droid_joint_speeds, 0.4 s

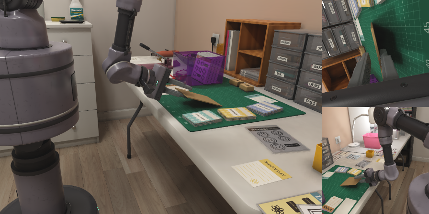R joints 29 67 125 125 95 -124, 535 -143 795, 93 0 -37, -37 0 -93, 20. Torso joints 108. Camera 142 -926 1075, 33 87 -37, 94 -35 2

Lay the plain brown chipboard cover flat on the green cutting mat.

[0.00, -0.13, 0.08, 0.21, -0.48, 0.21, 0.82, 0.000]
